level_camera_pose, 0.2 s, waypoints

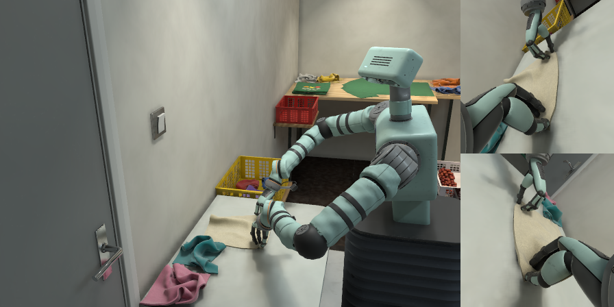R 106 873 1547, -2 100 -2, -79 -3 -61, 12, tips 12 25 105, 18 49 106, 3 49 105. L 77 873 1366, -1 100 3, 50 3 -87, 12, tips 12 -24 104, 18 -48 106, 3 -49 105. Base. Camera 997, -1 36 93, 100 3 0
R526718637498600498421497439012t500500500i500500500m500500500 L519718592499600503550503413012t500500500i500500500m500500500 B500500500

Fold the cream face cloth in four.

R526719636498600498421497439001t501506499i500493499m500495500 L519719592499600503550503413003t501496500i500506500m500505500 B500501500
